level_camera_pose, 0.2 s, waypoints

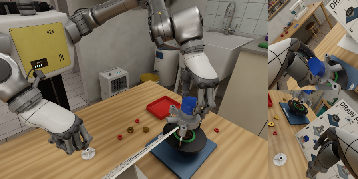R -162 345 269, 0 100 0, 97 0 -26, 22, tips 15 24 122, 17 77 123, 7 47 80, -11 44 71. L 169 281 369, 0 100 0, -34 0 94, 47, tips 13 -16 134, 26 -79 136, 7 -81 136, -11 -46 60. Base. Camera 477, 0 53 85, 100 0 0
R459586317500600500597500474022t500500500i500500500m500500500r500500500 L542570342500600500466500594047t500500500i500500500m500500500r500500500 B500500500

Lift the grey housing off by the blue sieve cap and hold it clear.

R459586317500600500596500473022t501500500r500500499 L552565347500600500466500594033t501471493i498515497m499515496
